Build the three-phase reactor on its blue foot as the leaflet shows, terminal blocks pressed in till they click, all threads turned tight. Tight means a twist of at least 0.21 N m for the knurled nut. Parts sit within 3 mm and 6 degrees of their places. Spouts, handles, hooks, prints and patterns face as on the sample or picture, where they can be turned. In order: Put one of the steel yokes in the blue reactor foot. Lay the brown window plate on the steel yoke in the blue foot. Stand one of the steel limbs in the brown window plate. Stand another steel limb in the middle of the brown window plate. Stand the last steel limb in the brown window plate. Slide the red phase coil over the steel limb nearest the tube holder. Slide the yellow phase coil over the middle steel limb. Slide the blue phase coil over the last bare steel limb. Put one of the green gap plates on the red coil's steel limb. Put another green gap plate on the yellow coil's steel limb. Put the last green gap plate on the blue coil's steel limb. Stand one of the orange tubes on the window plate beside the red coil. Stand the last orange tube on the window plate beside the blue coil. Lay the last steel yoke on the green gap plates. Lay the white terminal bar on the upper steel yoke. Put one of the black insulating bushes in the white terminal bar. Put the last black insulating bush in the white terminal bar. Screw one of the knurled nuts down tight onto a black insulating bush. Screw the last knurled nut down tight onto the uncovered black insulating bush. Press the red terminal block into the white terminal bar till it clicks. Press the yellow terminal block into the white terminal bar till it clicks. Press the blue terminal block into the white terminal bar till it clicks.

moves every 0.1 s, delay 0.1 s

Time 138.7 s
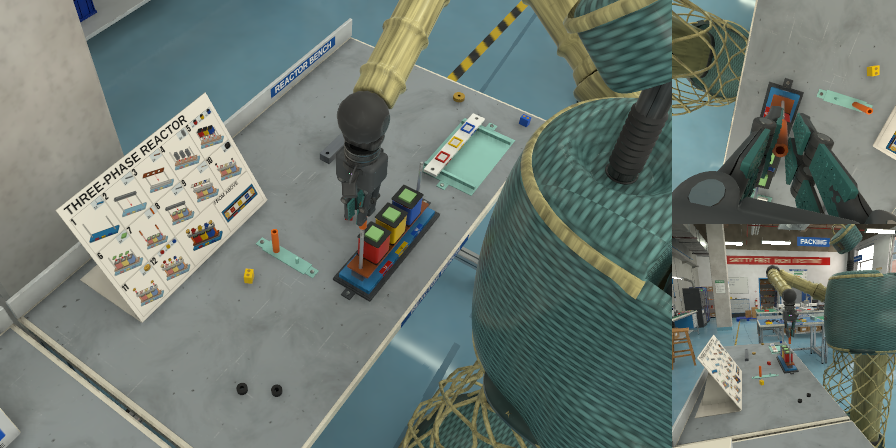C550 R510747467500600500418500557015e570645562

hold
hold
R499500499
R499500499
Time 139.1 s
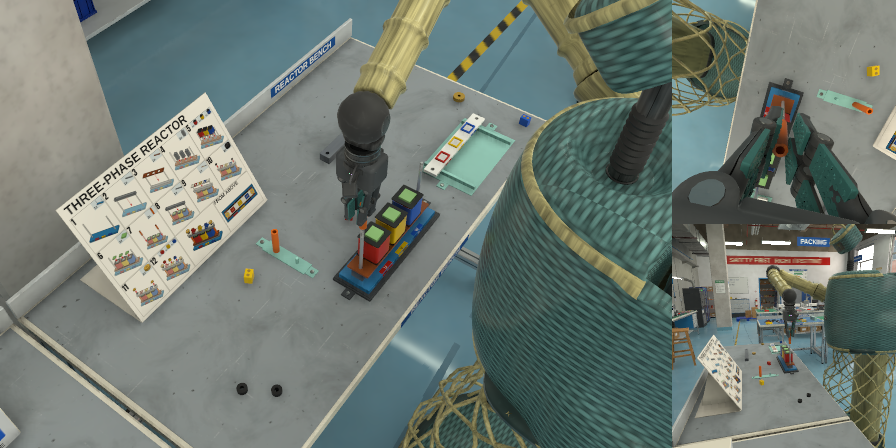C550 R510747467500600500418500557015e570645562

hold
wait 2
R500501500
R500503500
R500504500
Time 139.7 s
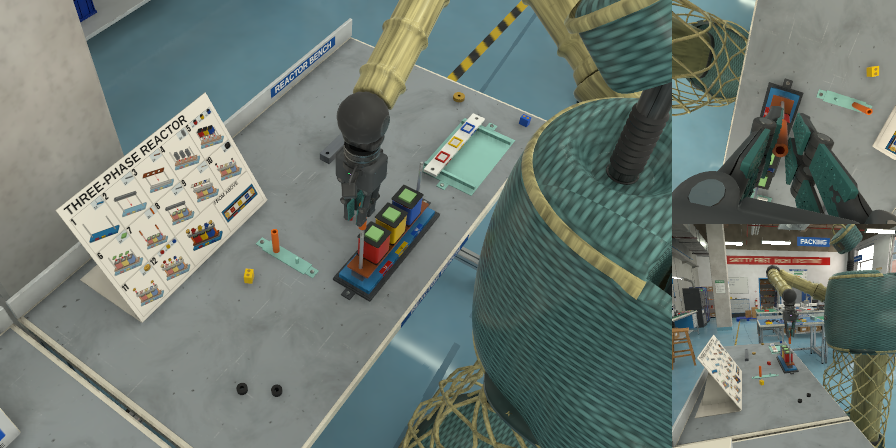C550 R510747467500600500418500557015e570645561

R500505500
R500505500
R500505499
R500505499
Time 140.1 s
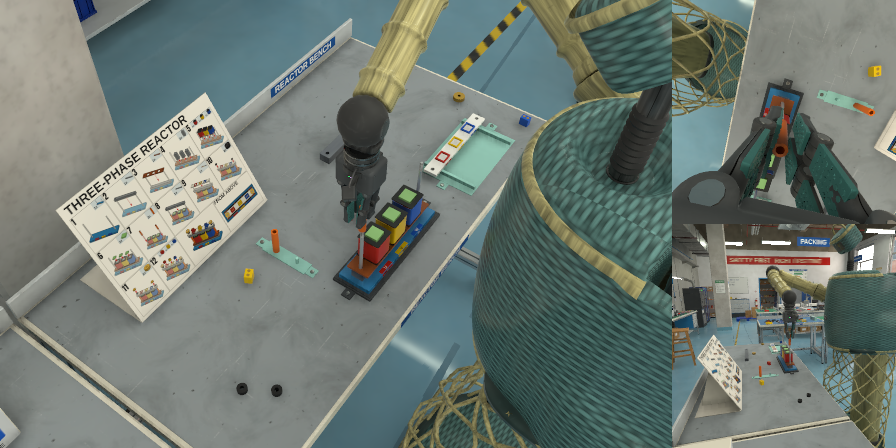C550 R510749467500600500418500557015e569646561

R500505500
R500505500
R500505500e498505501
R500505500e498505501
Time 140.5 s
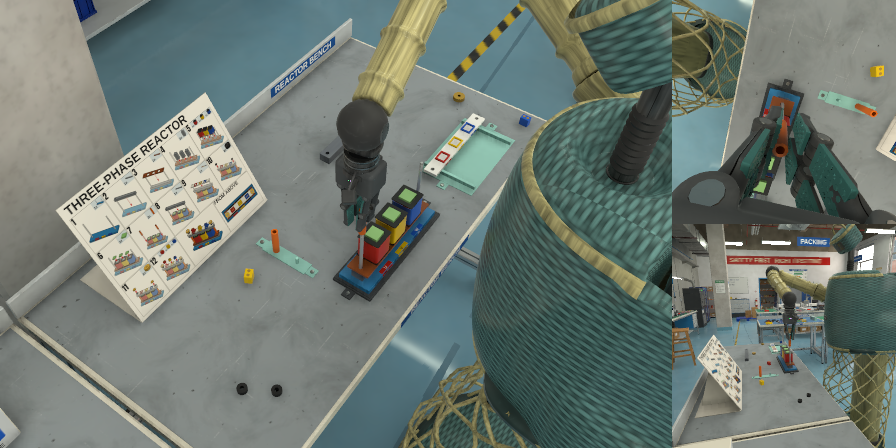C550 R510752467500600500418500557015e568647561

R500505500e498504500
R500505500e498503500
R500505499e498503500
R500505499e498502500
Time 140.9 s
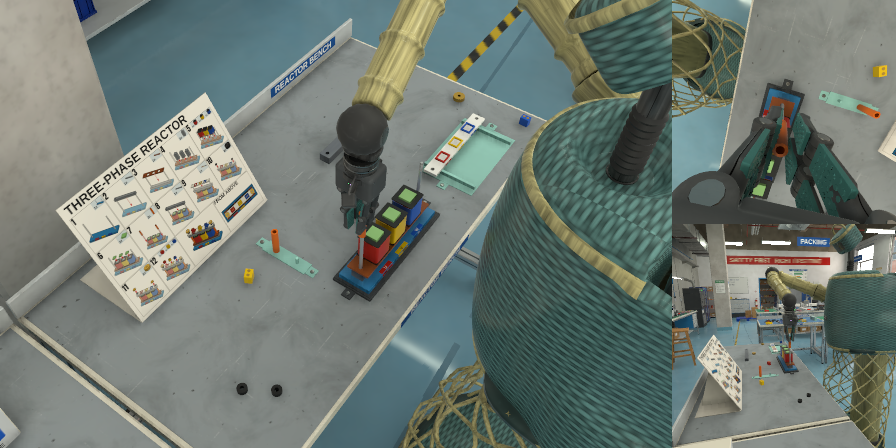C550 R510754467500600500418500557015e567649562

R500505500e498502500
R500504500e498502500
Re499501500
hold
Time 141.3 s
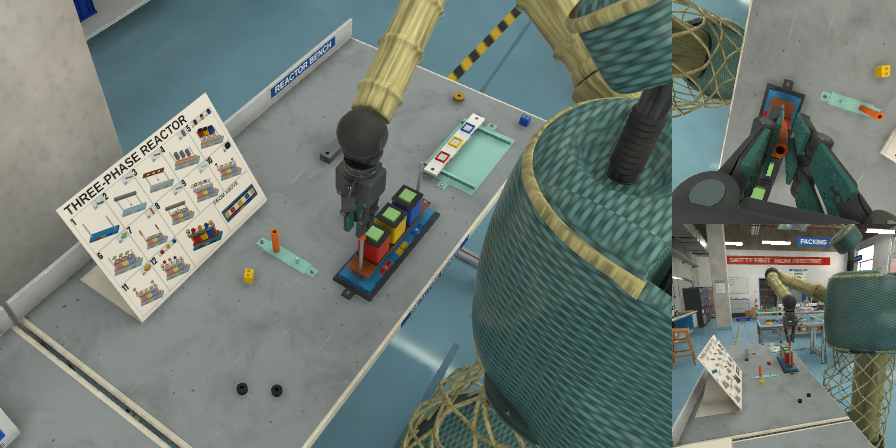C550 R510756467500600500418500557015e566650562

hold
R500500500
R500502500
R500512500
R500523500e491513500
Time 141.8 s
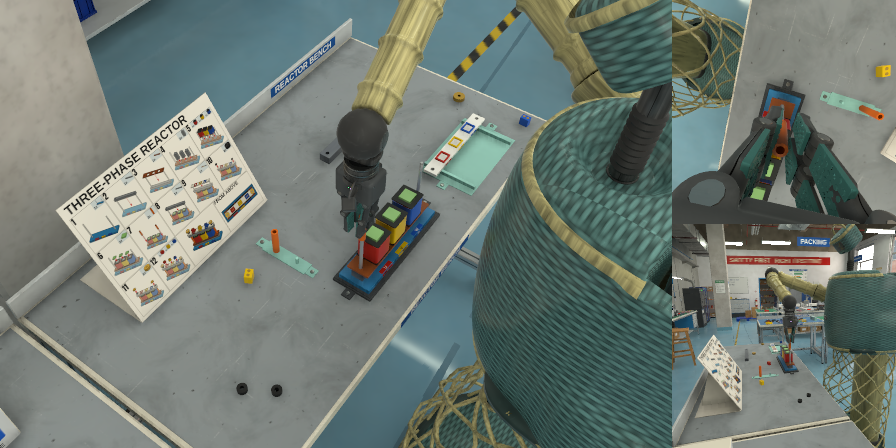C550 R510758467500600500418500557015e565651561

R500533499e487520500
R500538500e485523499
R500539500e485524499
R500535500e487522499
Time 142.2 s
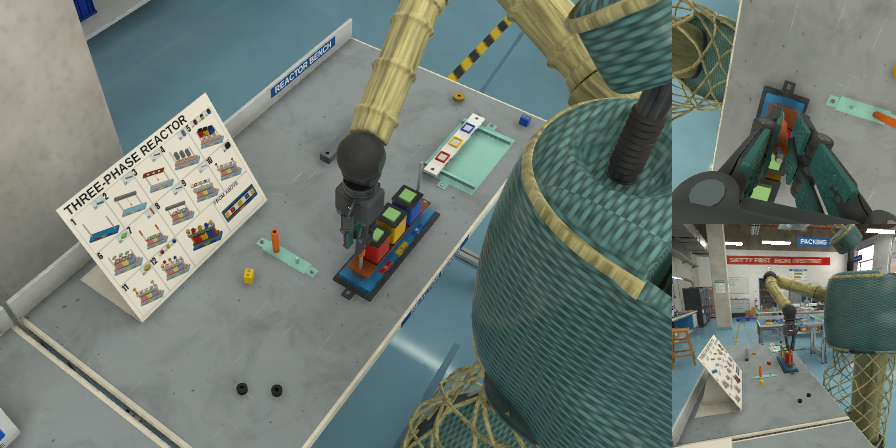C550 R510774467500600500418501557015e559660561

R500525500e491516499
R500514499e495510500
R500506500
hold
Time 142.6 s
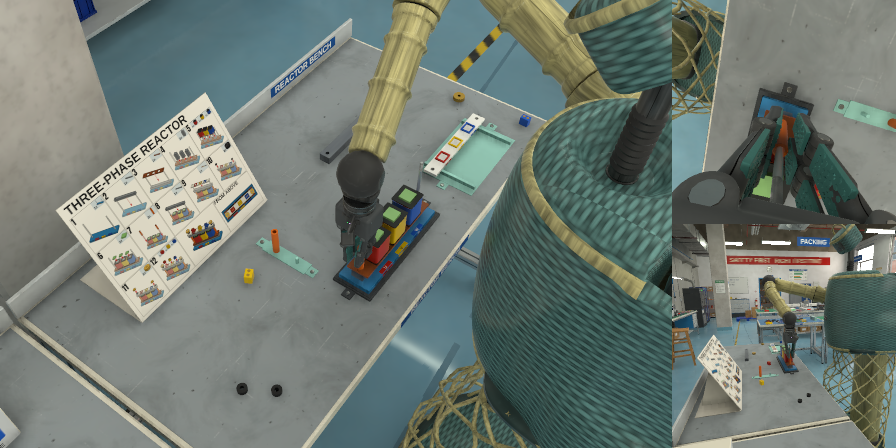C550 R510781467500600500418500557015e557665561

hold
R500500500501500500513
hold
hold
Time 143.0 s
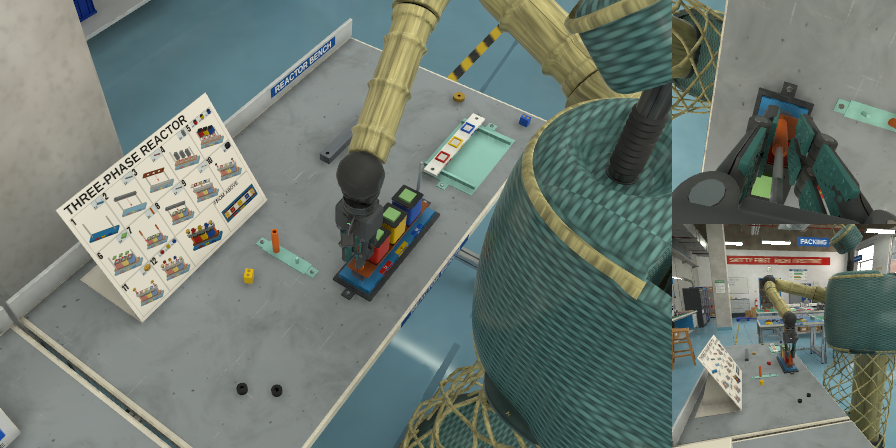C550 R510781467500600500418500557029e556665561

hold
R500498500
R500489499
R497479497500500500514e505488500
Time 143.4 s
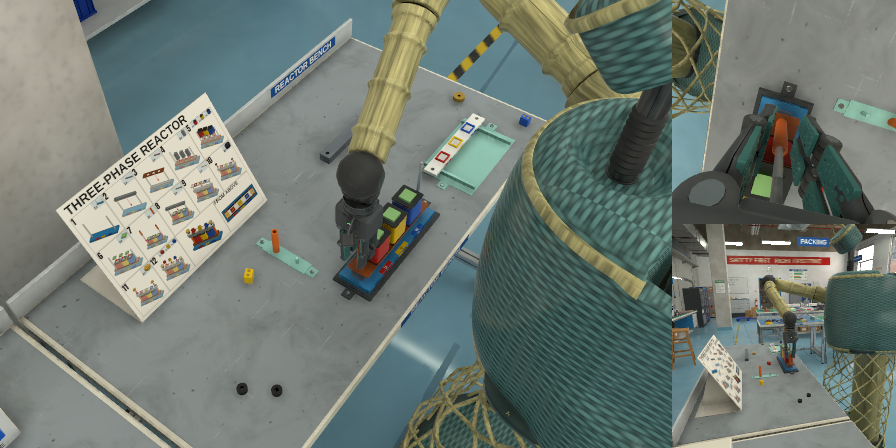C550 R509779467500600500418500557028e557663561

R484481486e491492491
R469489477e475498481
R457499487500500500500e476504483
R452503506e487509493
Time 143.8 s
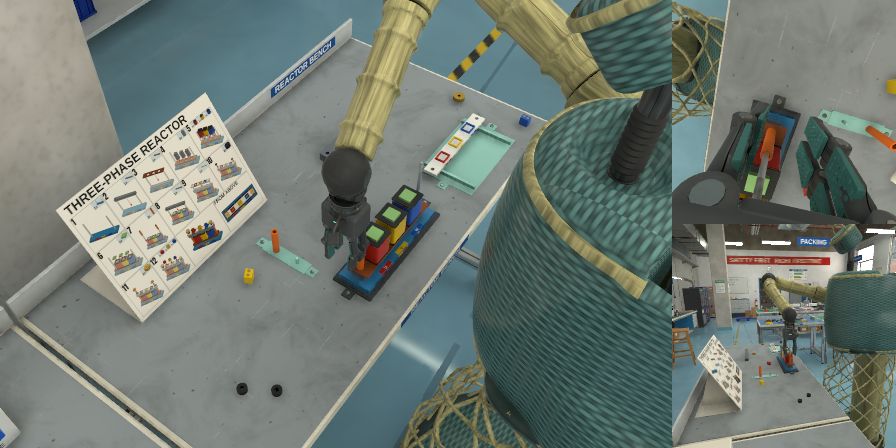C550 R498774461500600500418500557042e550662555

R456505525e497511501
R461505537e505510508
R463505541e509510511
R464505542e508512510
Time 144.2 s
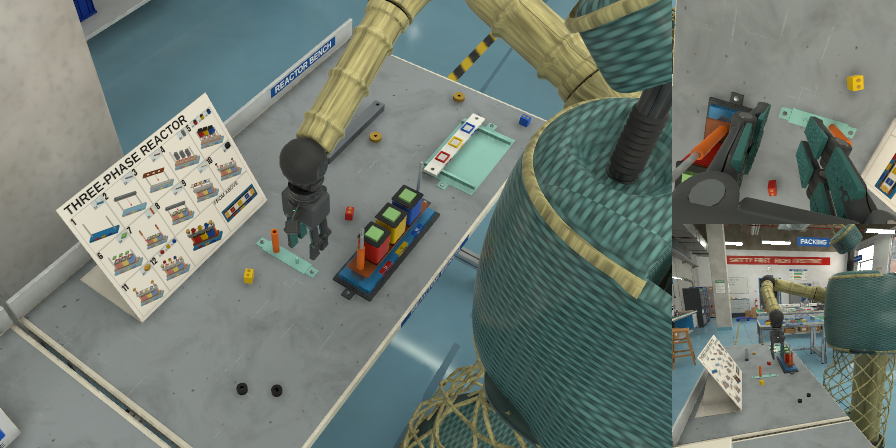C550 R480776474500600500418500557042e550667557

R466506543e507512509
R469508541e504510506
R479513528e500511503
R489516514e498513502
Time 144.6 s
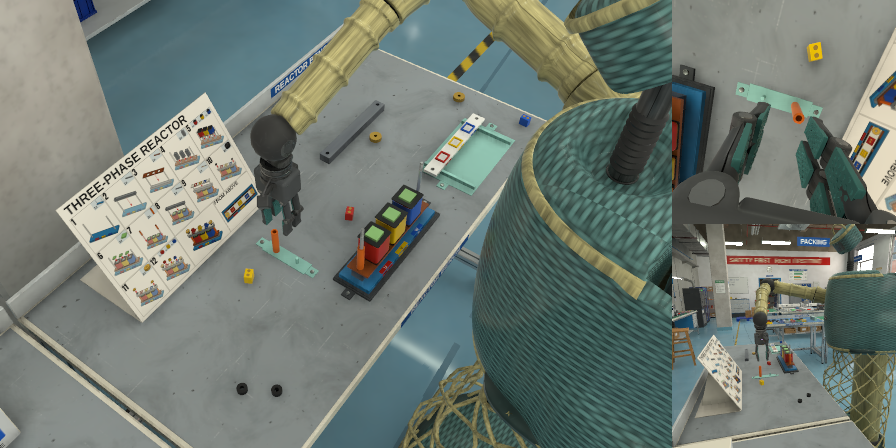C550 R467780490500600499418501557042e552672560

R496511505e498506500
R499504502e500500500
hold
hold
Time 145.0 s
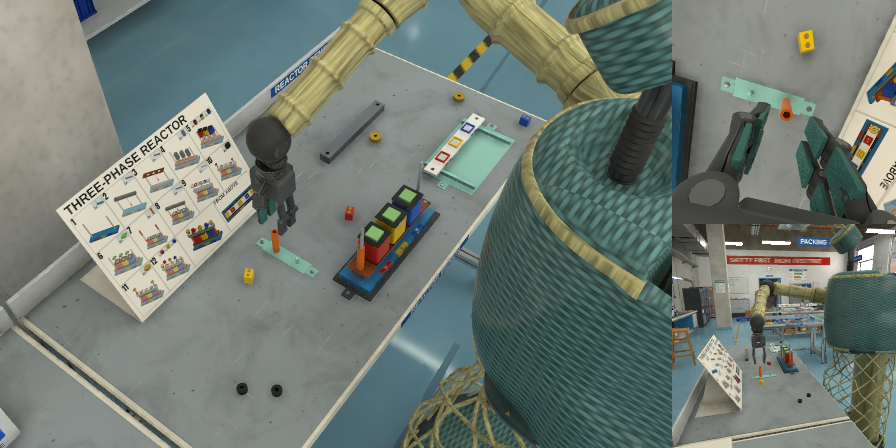C550 R466783491500600500418500557042e551674560

hold
hold
R500511500
R500521500e495513499
R500523499e496514500
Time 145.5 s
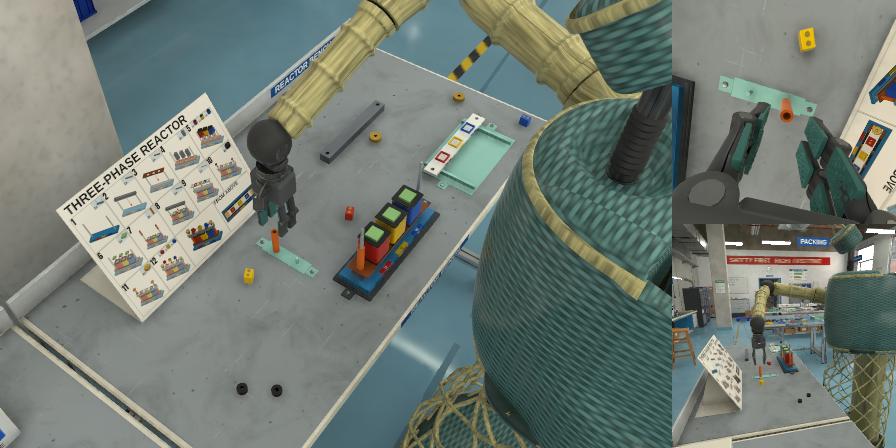C550 R466787491500600500418500557042e550676559

R499518500e497511500
R500510499
R501503499
hold
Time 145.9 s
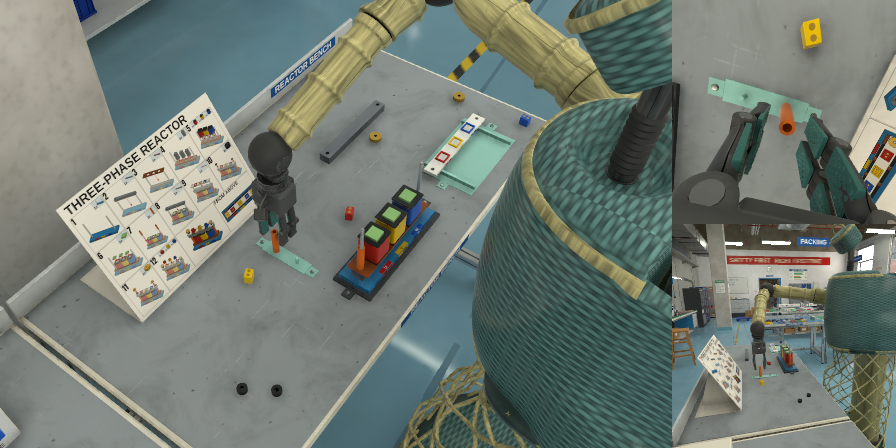C550 R466792491500600500418500557042e549679559

R500500500500500500460
R500500500500500500460
R500500500500500500460
R500500500500500500472
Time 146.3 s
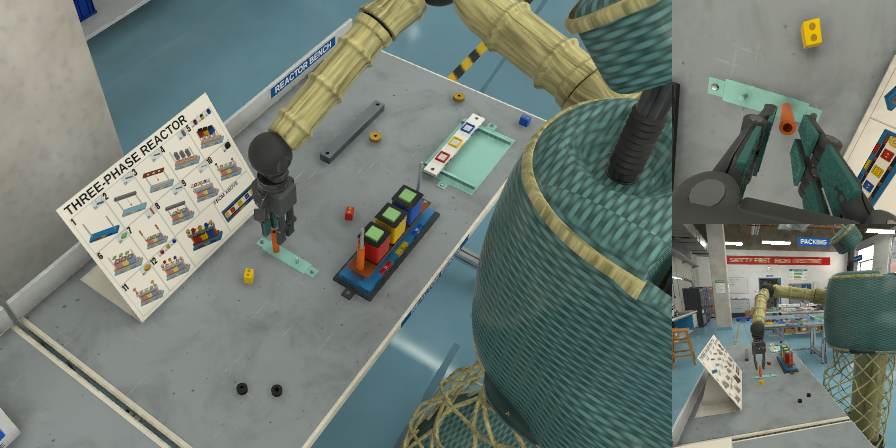C550 R466792491500600500418500557015e549679559

hold
hold
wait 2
R500488499
R502476500e506487502
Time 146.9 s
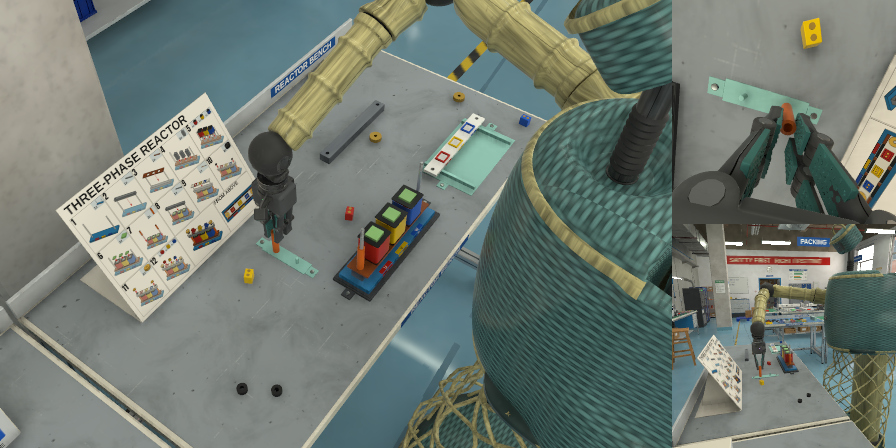C550 R466791491500600500418500557015e550678559

R512469504e516481508
R523469508e524480513
R534470512e534478518
R543473515e540478520
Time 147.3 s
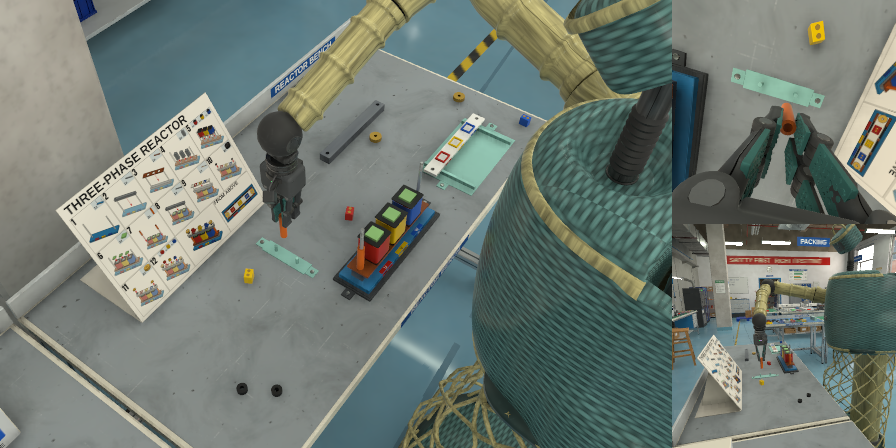C550 R475777495499600500418499557015e560669564

R547475516e545479521
R547475516e546481519
R547477515e547483517
R547477516e550485516
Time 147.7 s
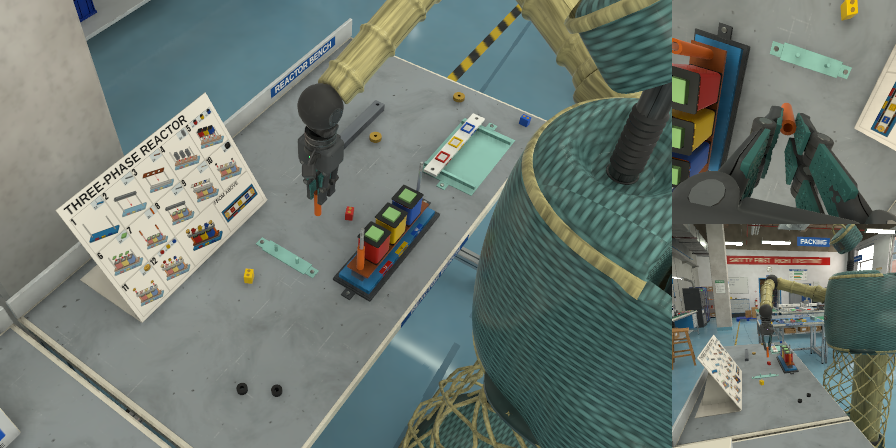C550 R495767501499600500418499557015e580661573

R548477516e553485515
R548476516e554487513
R548476516e556490511
R548477516e559493509
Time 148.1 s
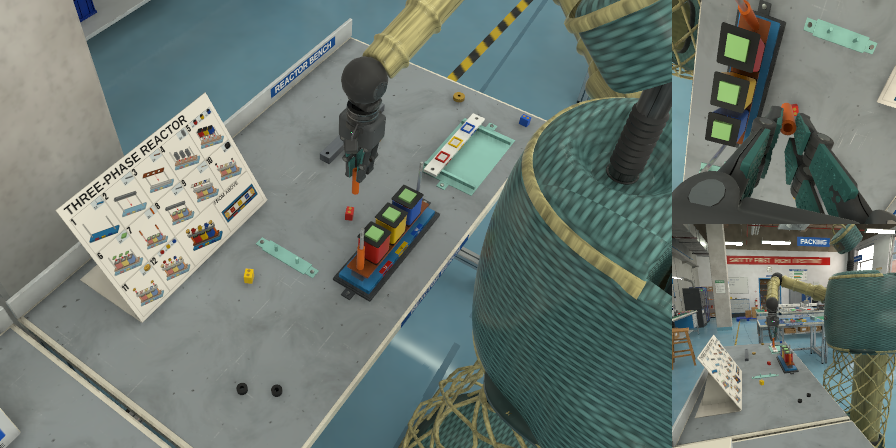C550 R516757509499600500418499557015e604655579

R547478516e560495507
R547479516e562497505
R548480516e565501503
R546483515e563505501
